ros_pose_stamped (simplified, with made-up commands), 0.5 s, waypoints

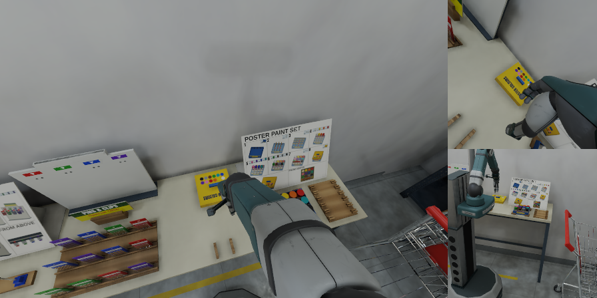R -3 510 173, 11 -24 -96, -21 94 -26, 60, tips 15 10 124, 21 84 125, 4 84 125. Base. Head 83 52. Camera -53 248 825, 8 62 -78, 99 -12 0
pose: {position: {x: -0.0035, y: 0.5099, z: 0.1732}, orientation: {x: -0.114, y: 0.985, z: -0.125, w: 0.044}}
gripper: {position: 0.0596}
thumb: {thumb_x: 0.0149, thumb_y: 0.0096, thumb_z: 0.1245}
index: {index_x: 0.0212, index_y: 0.0841, index_z: 0.1255}
middle: {middle_x: 0.0039, middle_y: 0.0842, middle_z: 0.1253}
base: {forward: 0.0000, left: 0.0000, turn_left: 0.000}
head: {pan: 1.448, tilt: 0.899}

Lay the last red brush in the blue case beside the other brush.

pose: {position: {x: -0.0024, y: 0.5099, z: 0.1732}, orientation: {x: -0.113, y: 0.985, z: -0.125, w: 0.043}}
gripper: {position: 0.0599}
thumb: {thumb_x: 0.0150, thumb_y: 0.0097, thumb_z: 0.1245}
index: {index_x: 0.0211, index_y: 0.0843, index_z: 0.1255}
middle: {middle_x: 0.0039, middle_y: 0.0847, middle_z: 0.1253}
base: {forward: -0.0303, left: 0.0001, turn_left: -0.007}
